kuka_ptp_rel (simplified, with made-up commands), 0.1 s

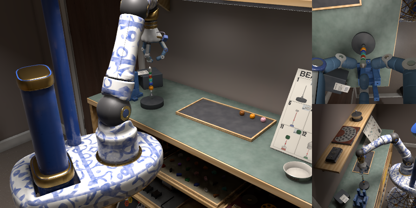R joints -26 23 32 83 -12 78 -106, 370 360 225, 0 0 -100, -97 26 0, 28, tips 0 -22 133, 19 11 133, -19 11 133. Torso joints 552. Base. Camera -231 -987 694, 37 83 -42, 90 -43 -5

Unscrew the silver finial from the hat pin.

PTP_REL {A1 -0.78, A2 0.48, A3 0.11, A4 -0.67, A5 -0.27, A6 0.26, A7 0.78}
GRIP(28.4)
